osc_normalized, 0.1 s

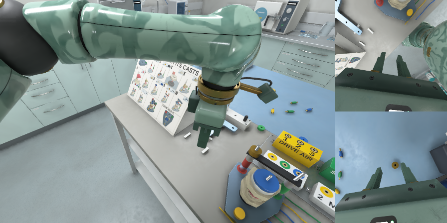R 441 -752 126, 18 -39 -91, -90 -43 0, 52. L 354 -88 240, 0 0 -100, -93 36 0, 32. Base. Head 0 42. Camera 139 -1 514, 74 0 -67, 0 -100 0

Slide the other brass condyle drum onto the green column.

[0.003, -0.005, -0.118, 0.000, 0.000, 0.000, 0.05, 0.000, 0.000, 0.000, 0.000, 0.000, 0.000, 0.42, 0.000, 0.000, 0.000, 0.000, 0.000]
